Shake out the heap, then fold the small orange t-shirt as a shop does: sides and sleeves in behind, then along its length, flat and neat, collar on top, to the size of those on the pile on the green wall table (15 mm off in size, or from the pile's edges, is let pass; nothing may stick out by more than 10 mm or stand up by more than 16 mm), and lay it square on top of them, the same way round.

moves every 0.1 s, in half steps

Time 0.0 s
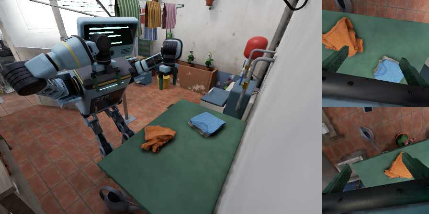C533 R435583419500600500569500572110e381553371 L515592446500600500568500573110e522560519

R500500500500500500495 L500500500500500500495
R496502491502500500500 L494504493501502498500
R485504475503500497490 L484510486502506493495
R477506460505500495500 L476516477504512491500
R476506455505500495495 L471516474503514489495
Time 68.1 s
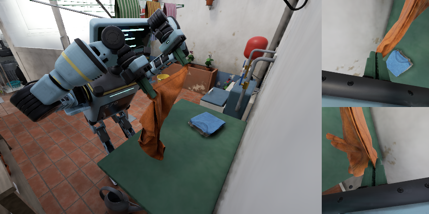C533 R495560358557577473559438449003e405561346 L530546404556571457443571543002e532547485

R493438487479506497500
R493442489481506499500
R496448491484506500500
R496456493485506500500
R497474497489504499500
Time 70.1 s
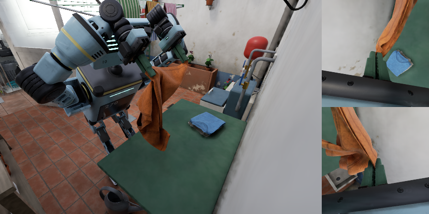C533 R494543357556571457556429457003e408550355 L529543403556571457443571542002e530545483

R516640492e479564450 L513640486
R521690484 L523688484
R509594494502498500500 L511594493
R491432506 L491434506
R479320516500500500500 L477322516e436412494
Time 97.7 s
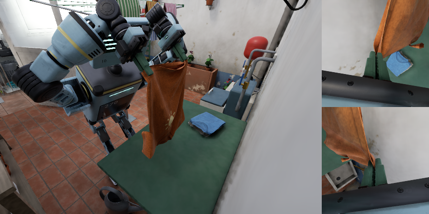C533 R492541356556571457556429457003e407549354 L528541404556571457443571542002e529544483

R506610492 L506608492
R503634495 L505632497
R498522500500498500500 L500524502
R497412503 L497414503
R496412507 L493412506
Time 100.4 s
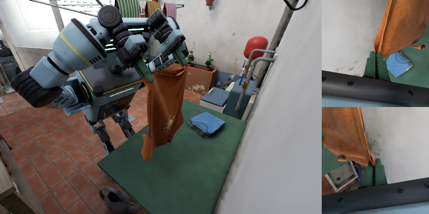C533 R493546355556571458557430457003e406552352 L529546403556571457443571543002e531547483

B486500500
B472500500
B458500500
B448500500
B441500501
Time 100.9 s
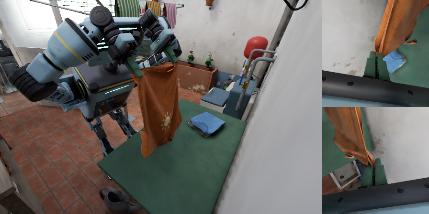C533 R481546366556571458557430457003e394552364 L517546414556571457443570543002e519547494

B439500501
B439500501
B445500500
B453500500
B464500500
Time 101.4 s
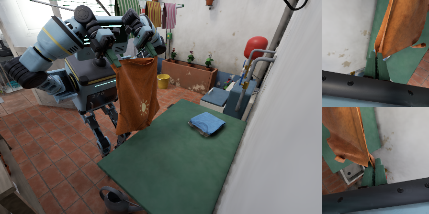C533 R458546389557571458557429457003e372552385 L494546436556571457443571542002e497547516

B477500500
B491500500
hold
hold
B499500500
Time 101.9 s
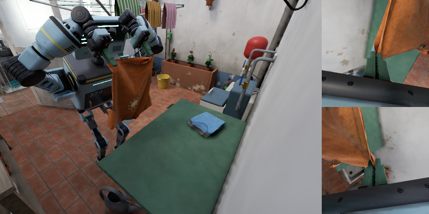C533 R455546392556571458557430457003e368552389 L491546439556571458443570542002e493547520

hold
hold
hold
hold
hold
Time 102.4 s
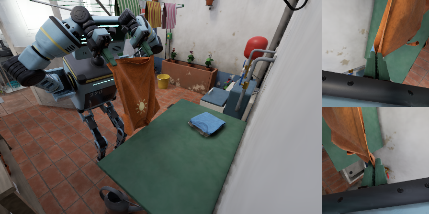C533 R454546392556571458557430457003e367552389 L491546440556571457443571542002e493547520

hold
hold
hold
hold
hold
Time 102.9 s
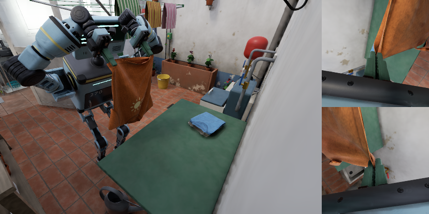C533 R454546392556571458557430457003e367552389 L491546440556571457443571542002e493547520

hold
hold
hold
hold
hold
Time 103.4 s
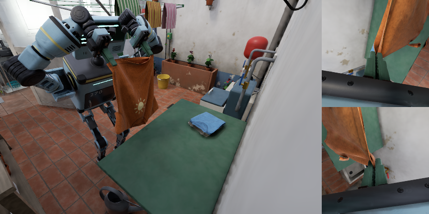C533 R454546392556571458557430457003e367552389 L491546440556571457443571542002e493547520

hold
hold
hold
hold
hold
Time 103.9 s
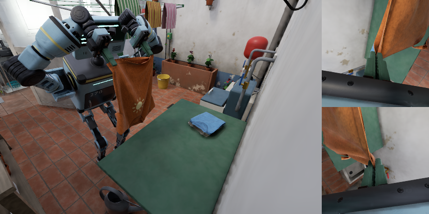C533 R454546392556571458557430457003e367552389 L491546440556571457443571542002e493547520

hold
hold
hold
hold
hold
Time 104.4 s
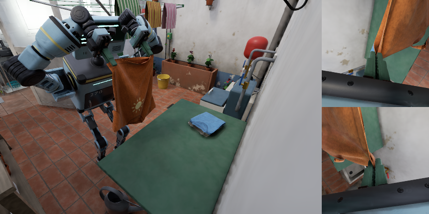C533 R454546392556571458557430457003e367552389 L491546440556571457443571542002e493547520

hold
hold
hold
hold
hold
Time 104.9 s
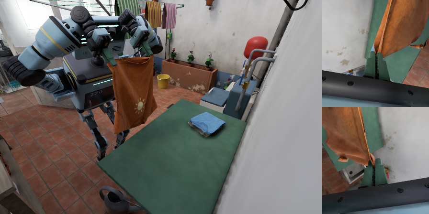C533 R454546392556571458557430457003e367552389 L491546440556571457443571542002e493547520

hold
hold
hold
hold
hold
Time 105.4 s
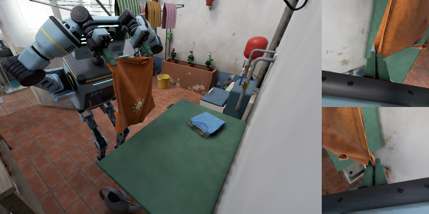C533 R454546392556571458557430457003e367552389 L491546440556571457443571542002e493547520

hold
hold
hold
hold
hold
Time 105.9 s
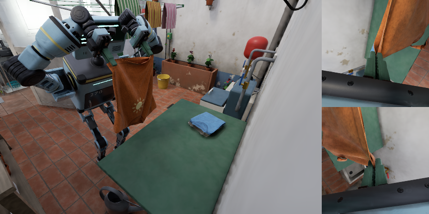C533 R454546392556571458557430457003e367552389 L491546440556571457443571542002e493547520

hold
hold
hold
hold
hold
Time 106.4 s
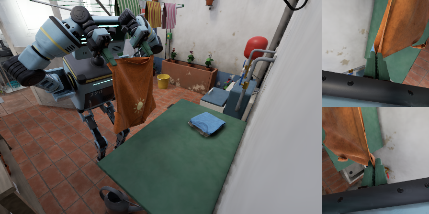C533 R454546392556571458557430457003e367552389 L491546440556571457443571542002e493547520

hold
hold
hold
hold
hold
hold
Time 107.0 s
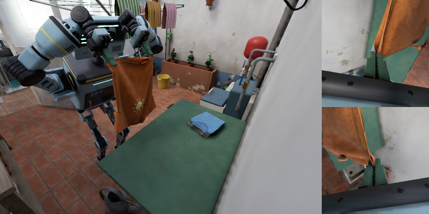C533 R454546392556571458557430457003e367552389 L491546440556571457443571542002e493547520

R488504503503500503500 L489504505503500503500
R475508506506502507500 L475508508506502507500
R469510508506502509500 L468512510508502508500
R467512508506500509500 L468514510508500508500
R467514508507500511500 L470516510507500511500
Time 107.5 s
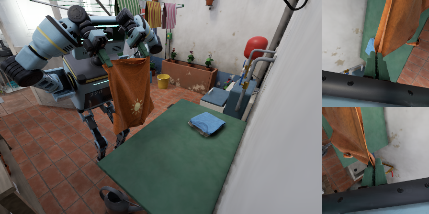C533 R449548394552575460560434454003e365552388 L485548442552575460440566546002e492546519

R467518508509500510500 L468516510507500511500e498506484
R469518508509500510500 L470518510509500510500e499510482
R469520508507500511500 L475520508509500510500e499504488
R473522507507500511500 L479520507509500510500e499500496
R477524508509500510500 L482524509507498511500e500502498
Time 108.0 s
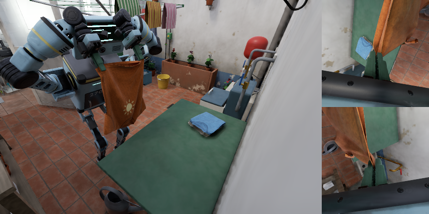C533 R440553396545583466566444450003e362554386 L477553445544583466434556551002e491547516

R485528506509500510500 L485526506507500511500e503506497
R490530502509500512500 L491528504509500510500
R494532501507500511500 L495532503508500508500
R497536503507500511500 L497538503506500509500e507508504
R497540503507500511500 L497540503507500511500e507502513
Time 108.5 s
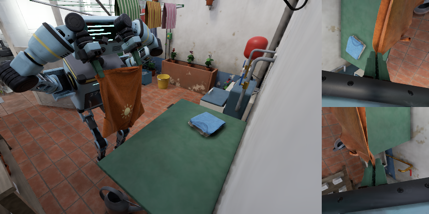C533 R437562397536589472571454446003e362557384 L475562446537589472430546554002e493550516

R497542503508500508500 L499542502507500511500e510508508
R496544501506500509500 L498546500506500509500e515518500
R498548500506500509500 L498550500506500509500
R499550502506500509500 L499550502506500509500
R499550502506500509500 L499550502506500509500
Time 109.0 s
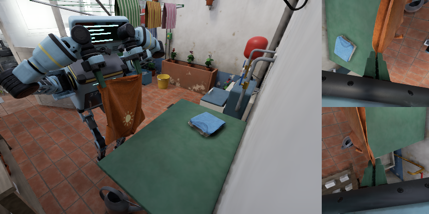C533 R436574398529593478574464444003e362563381 L474574446529593478426537556002e497555517

R498550500506500509500 L498550500506500509500
R500550500506500509500 L500548500506500509500
R500548500506500507500 L502548500506500507500
R500546498506500507500e496516493 L502546500506500507500
R501548498506500507500e493508496 L503548497506500507500
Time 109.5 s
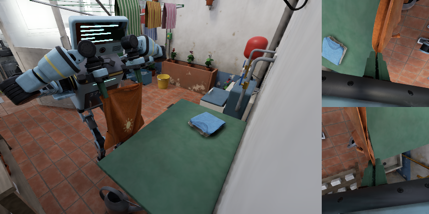C533 R436587398522596483577472442003e362569379 L474587446522596483424528558002e501562516

R505548497506500507500e493504498 L507548494506500507500e508512506
R507548494506500507500e499510496 L511548493506500507500e505502511
R507546494506500507500 L513544493503500505500e508510506
R509546494505500505500 L512544491503500505500e510522498
R510546491503500505500 L514544488504500507500e509524496
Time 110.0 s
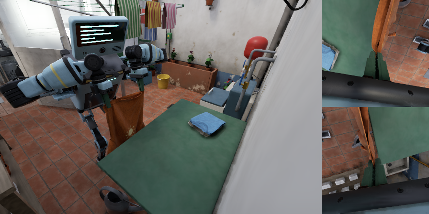C533 R438600397516598488578480441003e362572378 L477600444517598487422521559002e503566516

R512542491503500505500 L515540488504500507500
R512538491503500505500 L517536487503500505500
R512536491503500505500 L517536487503500503500
R514532490503500505500 L515532488503500503500
R516526490503500503500 L517526487503500503500
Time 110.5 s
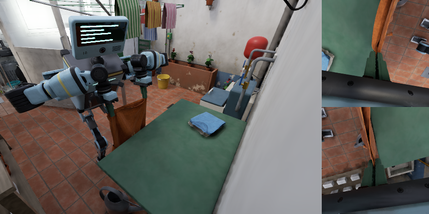C533 R442611394511599492579486440003e366577377 L481610441512599491421515560002e505572515

R515524488503500503500 L519522485503500503500
R519524485503500503500 L521522484503500503500
R523522484503500503500 L522522482503500503500
R524518481 L524518481503500503500
R524516481502500501500 L524516481
